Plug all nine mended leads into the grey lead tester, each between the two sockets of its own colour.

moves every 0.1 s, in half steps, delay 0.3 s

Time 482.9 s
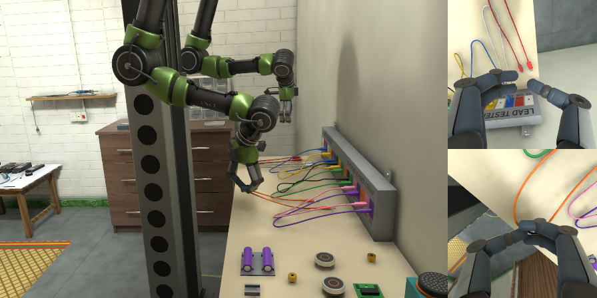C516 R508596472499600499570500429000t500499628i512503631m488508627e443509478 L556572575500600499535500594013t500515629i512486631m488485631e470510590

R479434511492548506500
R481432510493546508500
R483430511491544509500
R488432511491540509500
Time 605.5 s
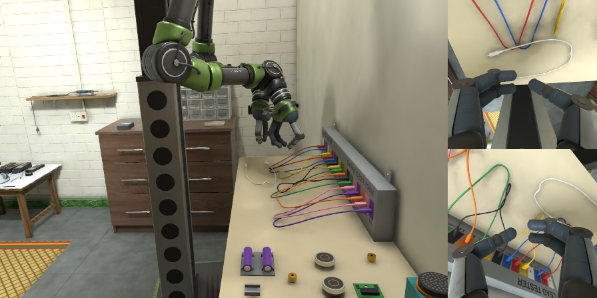C516 R543579513502600499436502577016t500483630i512516630m488516630e461509478 L528583549499600497476497403017t500518629i512483631m488483631e476515628

R477522636503424505500 L499496632507524496500
R477528632502426504500 L500496624506524494500
R477536623502430504500 L501498613506522494500
R479544611501438502500 L502498598504520495500
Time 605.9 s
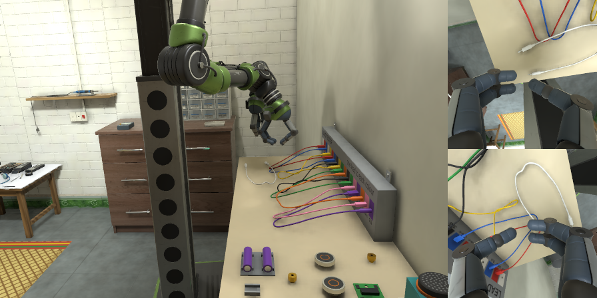C516 R540582534500600500410500544016t500483630i512516630m488516630e473511472 L528581571501600500463500407017t500518629i512483631m488483631e461511630

R482548591501446502500 L501500583505516497500
R484548572501456502500 L502500569504514498500
R486542550500464500500 L503500553504512498500
R489534535502472499500 L503500539
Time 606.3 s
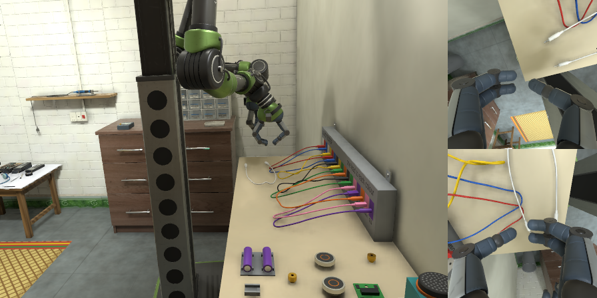C516 R536589554498600500400498504016t500483630i512516630m488516630e485515478 L528581589504600502452504412017t500518629i512483631m488483631e451509618

R493522522502482499500 L502500526504506498500
R497514511
hold
hold
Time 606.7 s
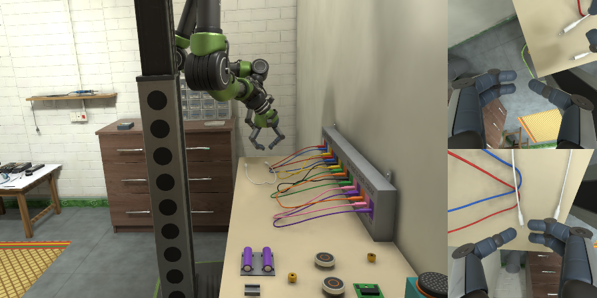C516 R534594561498600499401498488016t500483630i512516630m488516630e488516481 L528581596505600502448505415017t500518629i512483631m488483631e450509613

hold
hold
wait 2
R499500498
hold
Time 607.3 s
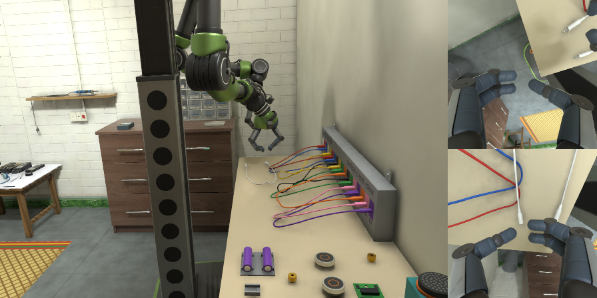C516 R534596562498600500401498486016t500483630i512516630m488516630e488516482 L528581598506600504447506416017t500518629i512483631m488483631e450509612

hold
R499500498
R501508497500498500500
R503518496
R504532495
R504540495500498500500
R504548495
R503552496
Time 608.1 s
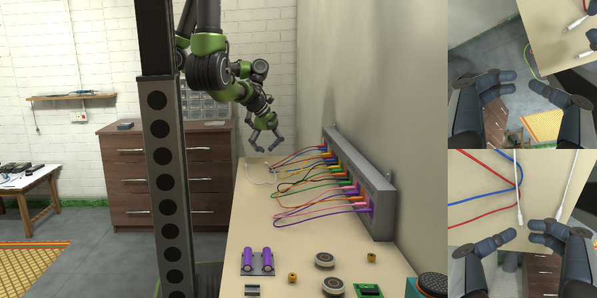C516 R534597561498600500401498485016t500483630i512516630m488516630e488516482 L528581598506600504447506416017t500518629i512483631m488483631e450509612

R501548497
R500542500
R500534500
R499526498
